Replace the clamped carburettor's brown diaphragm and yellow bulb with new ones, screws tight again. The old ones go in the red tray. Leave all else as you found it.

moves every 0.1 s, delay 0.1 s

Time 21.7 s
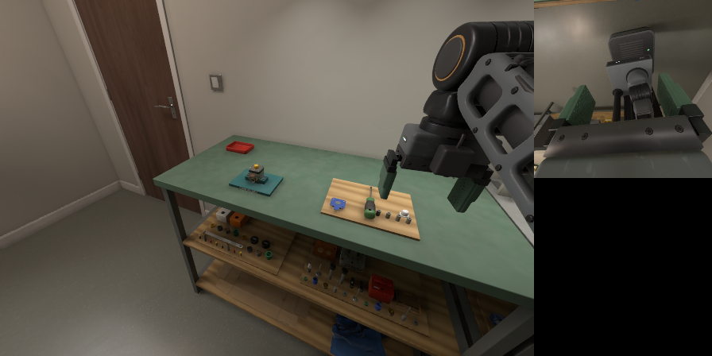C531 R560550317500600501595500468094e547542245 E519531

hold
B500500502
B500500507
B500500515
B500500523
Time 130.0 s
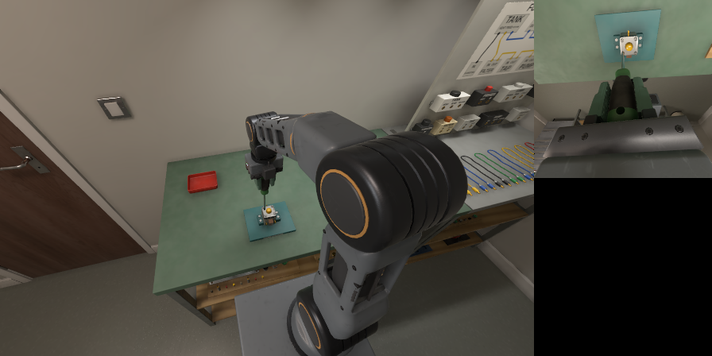C547 R497618355500600500597500524032e525538282 E485547

R501500496500559500500
R500500496500559500500
R500500497500559500500
R500500498500558500500
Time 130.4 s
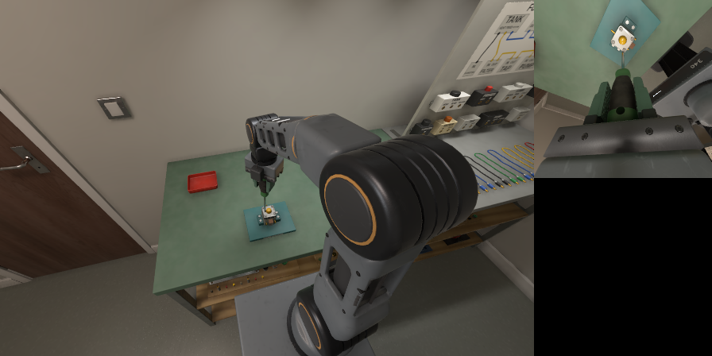C547 R497618353500600500580500440032e526537280 E485547

R501500499500558500500
R500500499500559499500
R500503500500559499500
R500507501500559500500
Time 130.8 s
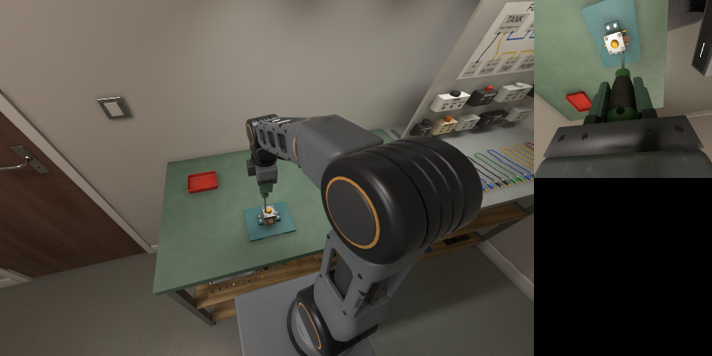C547 R497618352500600500506500400032e526537280 E485547

R501508501500559500500
R501506500500555500500
R500504500500534500500
R500504500500512500500
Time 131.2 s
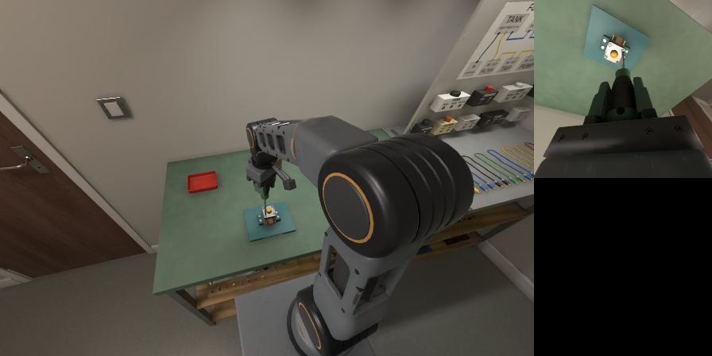C547 R497621353500600500428500431032e526537281 E485547

R500505500
R500505500
R500504499500500500500
hold
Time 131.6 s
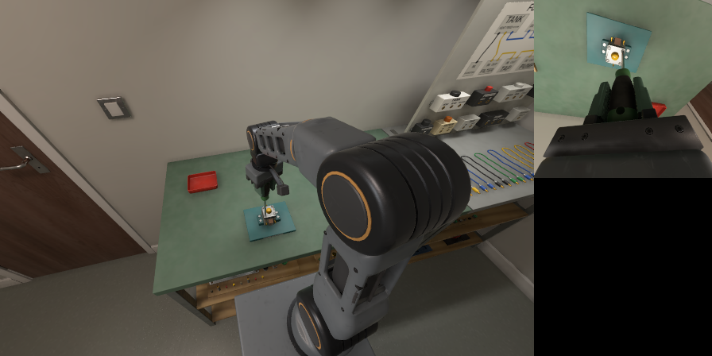C547 R497623353500600500421500439032e526537282 E485547

R500504500
hold
R500504500499496500500
R500504499499475500500
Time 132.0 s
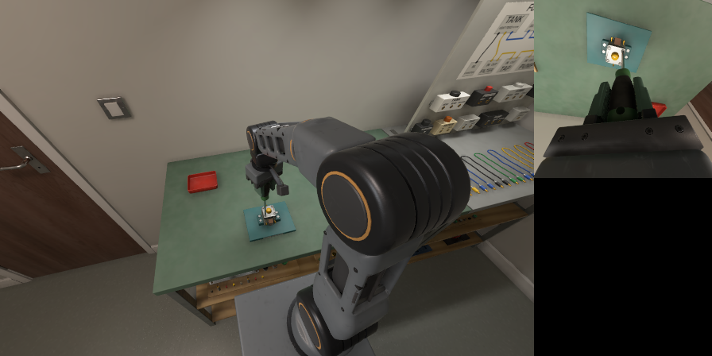C547 R497623353500600501421500438032e525537282 E485547

R500504499499453500500
R500504499499442500500
R500504499499440500500
R500504498499440500500
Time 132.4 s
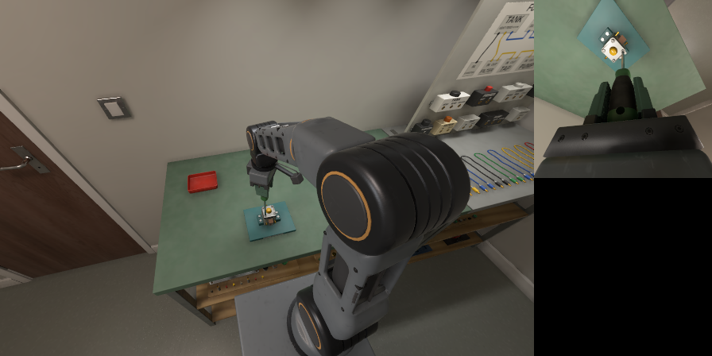C547 R497623353500600500477500403032e525537282 E485547

R500504498500440500500
R501504499499440500500
R501503499499440500500
R501503499499440500500
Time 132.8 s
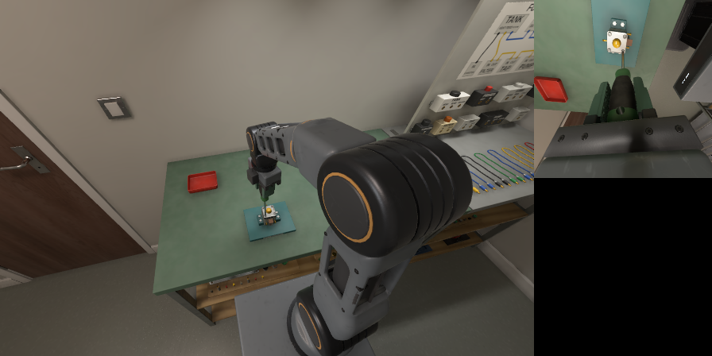C547 R497623352500600501561501421032e526537281 E485547

R501503499499439500500
R501503499499439500500
R501503500499440500500
R501503500499440500500
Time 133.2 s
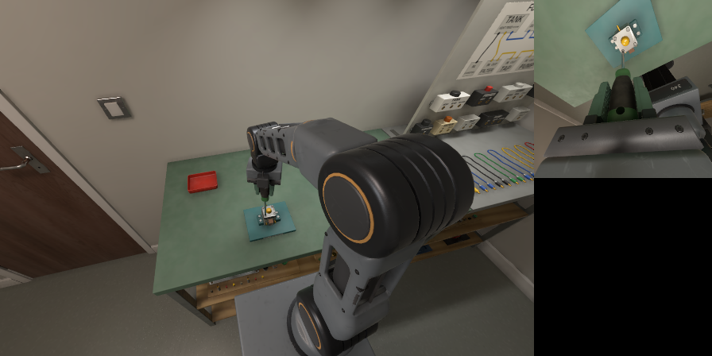C547 R498623352500600500600500498032e526537281 E485547

R501503500499440500500
R501503500500440500500
R501503500500440500500
R501503500500440500500
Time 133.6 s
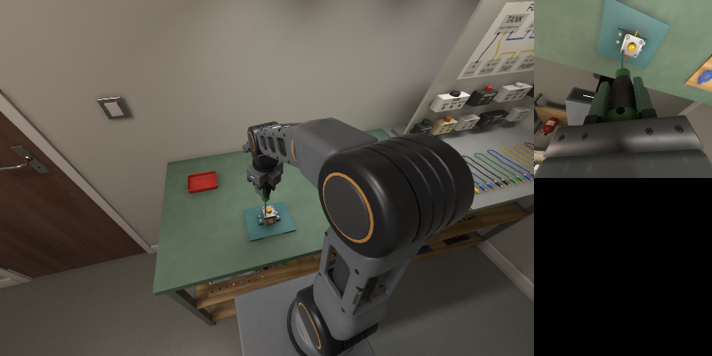C547 R498623352500600501565500576032e526537281 E485547

R500503501499440500500
R500503501499440500500
R500503500500439500500
R500503500500440500500
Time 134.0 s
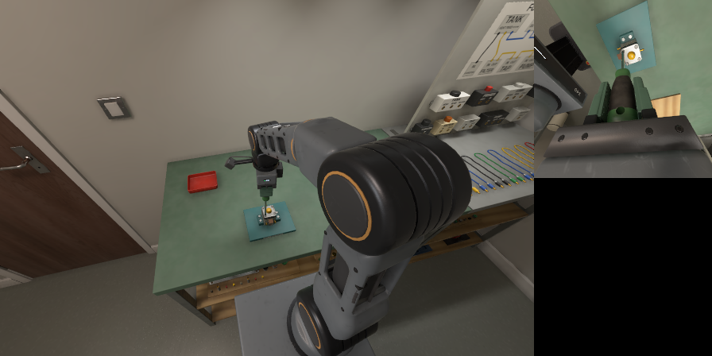C547 R498623353500600500482500598032e526537281 E485547

R500502500500444500500
R500500500499464500500
R500497500500490500500
R500497499500522500500
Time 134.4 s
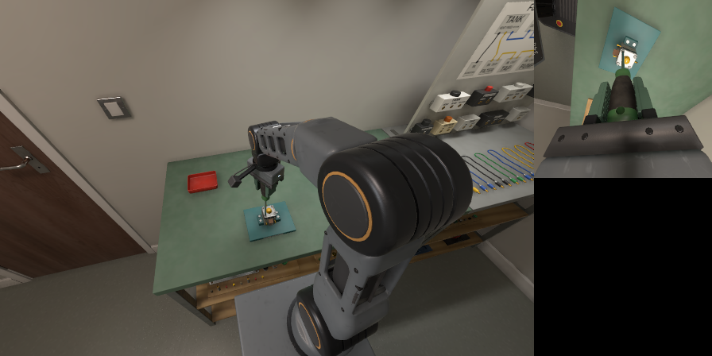C548 R498623353500600500427500568032e526537281 E485547

R500498499500547499500
R500499499500557499500
R500499500500559500500
R501500499500559500500
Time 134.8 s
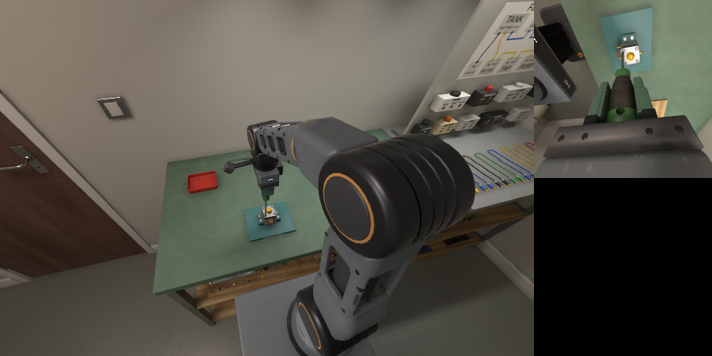C547 R498622352500600500485500599032e526537281 E485547

R500500499500559500500
R499500499500560500500
R499500499500560500500
R500500500500559500500
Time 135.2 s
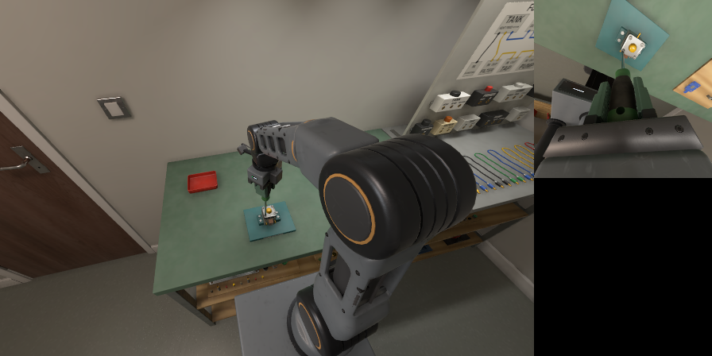C547 R498622352500600500568500573032e526537281 E485547

R500500500500559500500
R499500500500560500500
R499499500500560500500
R499499500500559500500
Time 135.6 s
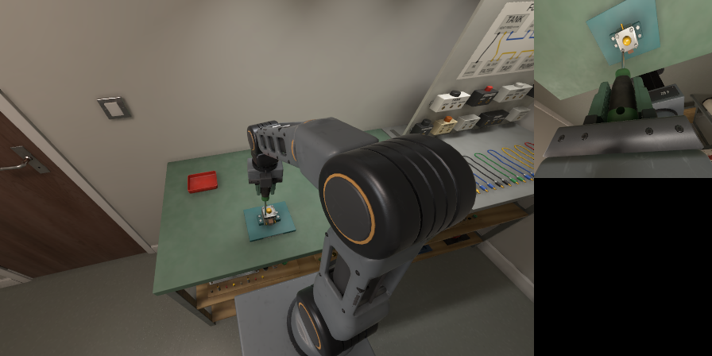C547 R498622352500600500600500494032e526537281 E485547

R499500500500559499500
R499500501500559499500
R500500501500560500500
R500500501501560500500
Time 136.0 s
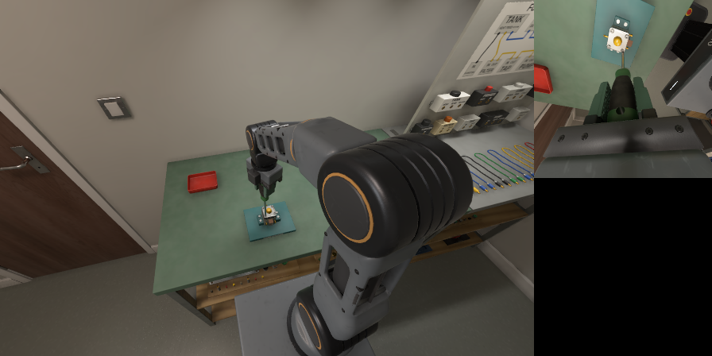C547 R497622352500600500558500419032e526537281 E485547

R500500501501559500500
R500499501500559500500
R500499501500560500500
R500500501500560499500
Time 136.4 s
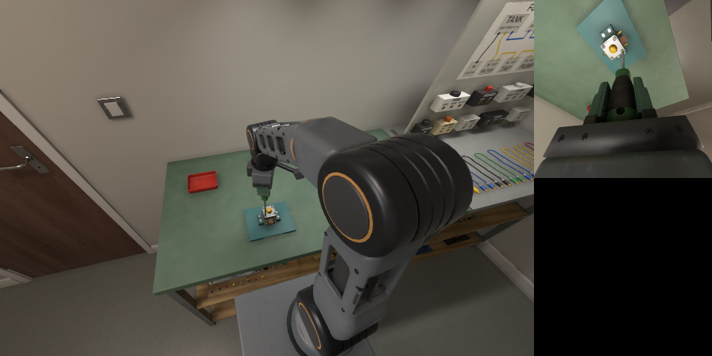C547 R497622353500600500474500404032e526537281 E485547

R500501500500555499500
R501503500500534500500
R501504500500513500500
R500504500
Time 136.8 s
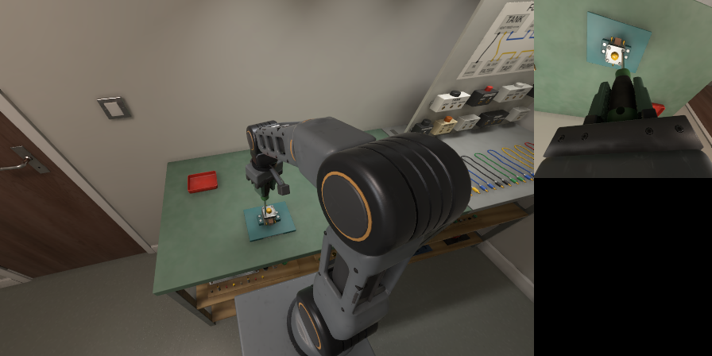C547 R497623353500600500421500438032e526537281 E485547

hold
hold
hold
R500503499500475500500
R500503499500450500500
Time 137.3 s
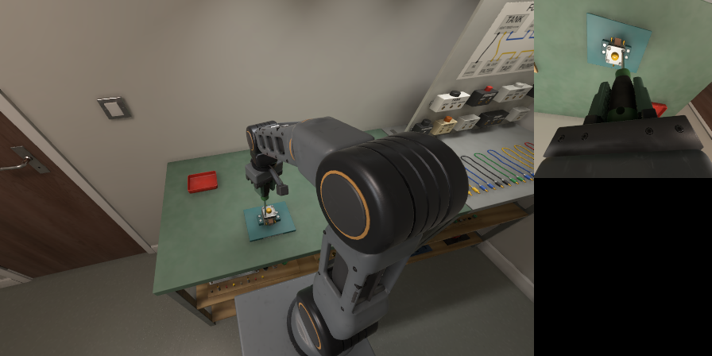C547 R497623353500600500421500439032e525538282 E485547

R500503499499440500500
R500503499499439500500
R500503498499439500500
R501503498499440500500
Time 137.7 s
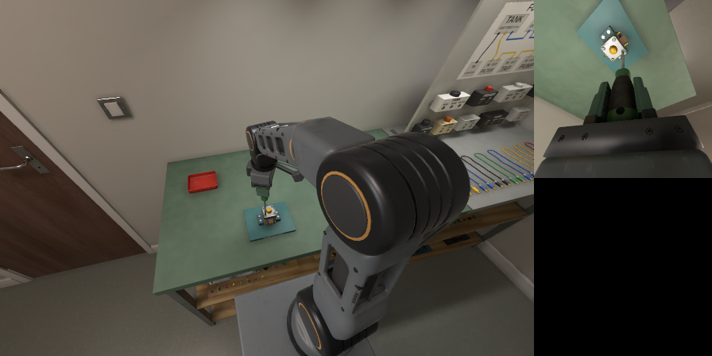C547 R497623353500600500488500401032e526537281 E485547

R501503499499440500500
R501503499499439500500
R501503499499439500500
R501503499499439500500
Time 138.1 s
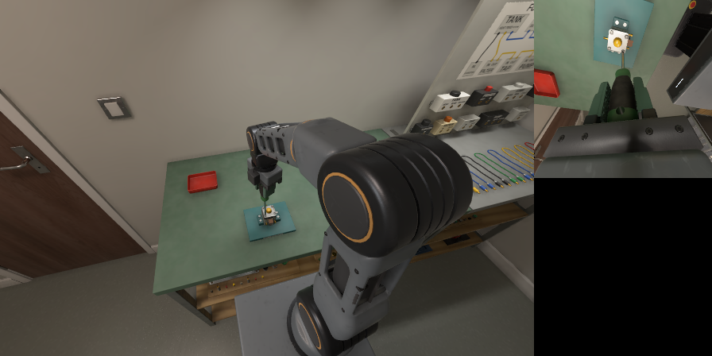C547 R497623352500600501569501428032e526537281 E485547

R501503499499440500500
R501503499500440500500
R501503499500439500500
R501503500499439500500
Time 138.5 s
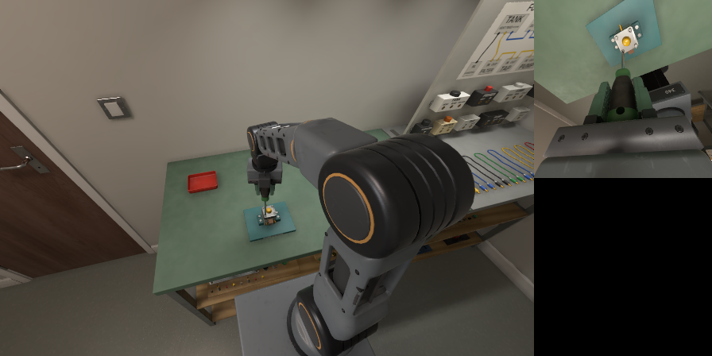C547 R498623352500600501600500508032e526537281 E485547

R501503501499440500500
R501503500499440500500
R501503500500439500500
R500503500500439500500
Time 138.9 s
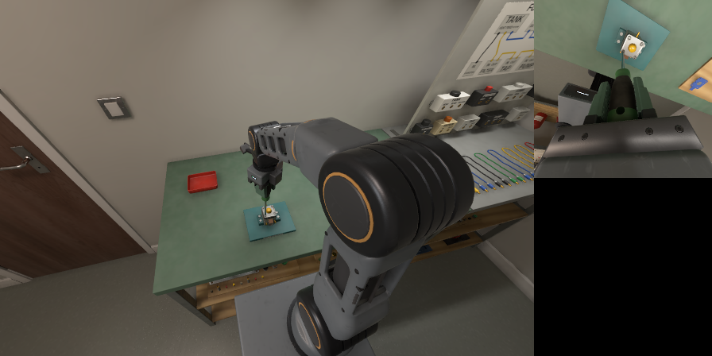C547 R498623352499600500557500582032e526537281 E485547

R500503500500439499500
R500503500500439499500
R500503501499439500500
R500502501499443500500
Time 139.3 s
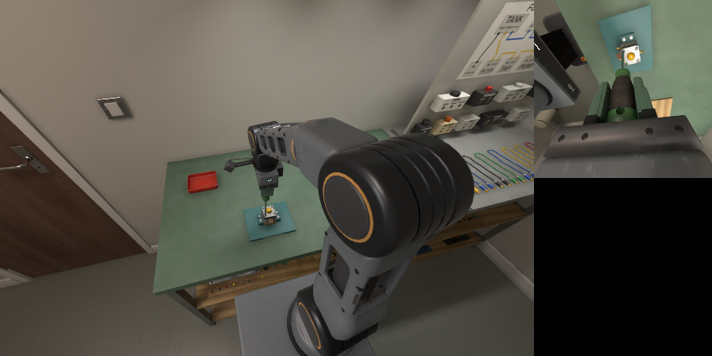C547 R498623353500600501471499596032e526537281 E485547

R500500500500464500500
R500498499500490500500
R500497499500522500500
R500498499499547499500
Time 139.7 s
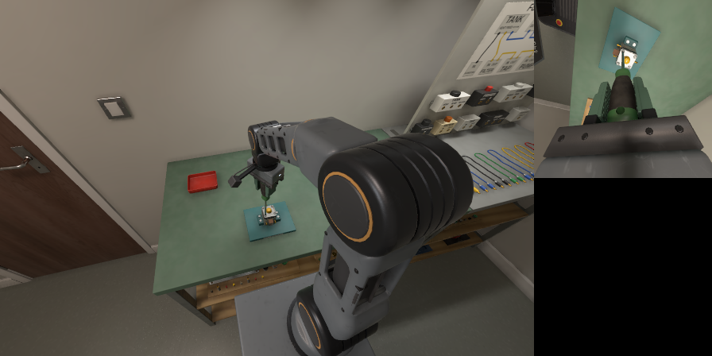C547 R498622353500600500428499569032e526537281 E485547

R500499499500557499500
R500500500500559500500
R500500499500559500500
R500500499500559500500
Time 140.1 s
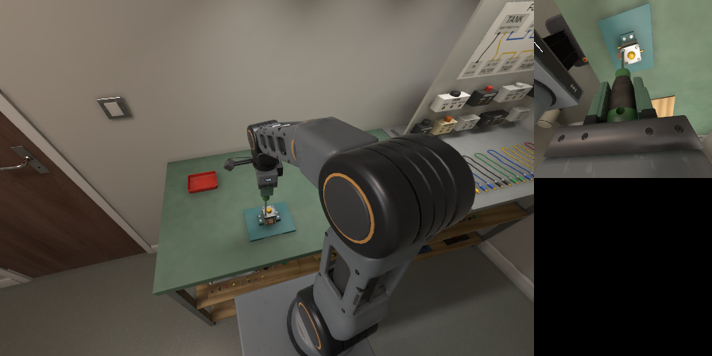C547 R498622352500600500497500600032e526537281 E485547

R500499499500559500500
R500499499500560500500
R500500500500560499500
R499500500500559499500
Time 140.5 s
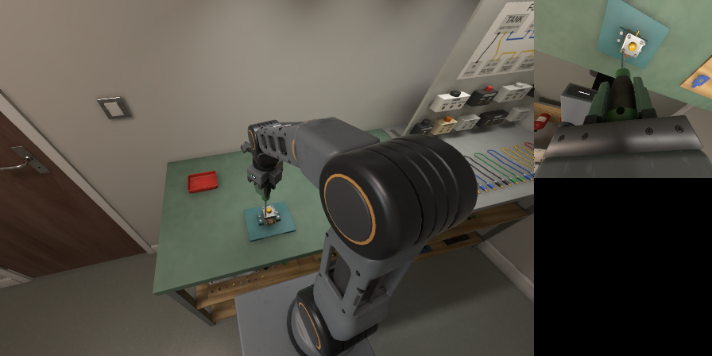C547 R498622352500600500576500566032e526537280 E485547

R499500500500559500500
R499500500500559500500
R499500500500560500500
R499500500500560500500
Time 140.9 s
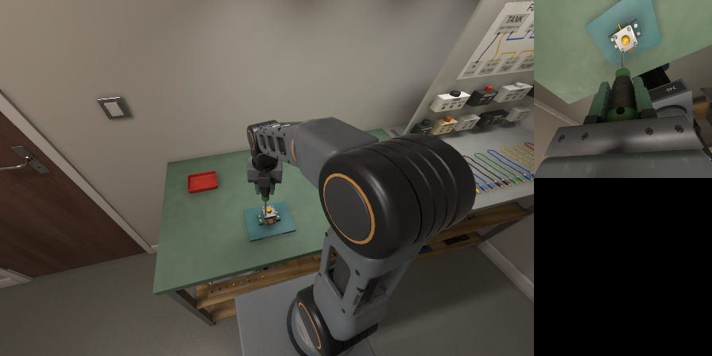C547 R498622352500600500599500483032e526537281 E485547

R499500500500559500500
R500500500500559500500
R500500501500560499500
R500500501500560499500
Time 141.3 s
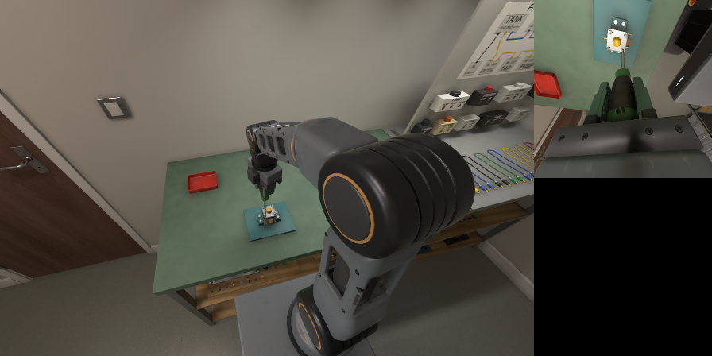C547 R497622352500600500549500413032e526537281 E485547

R500500501500559500500
R500500501500559500500
R500499501500559500500
R500500500500555499500
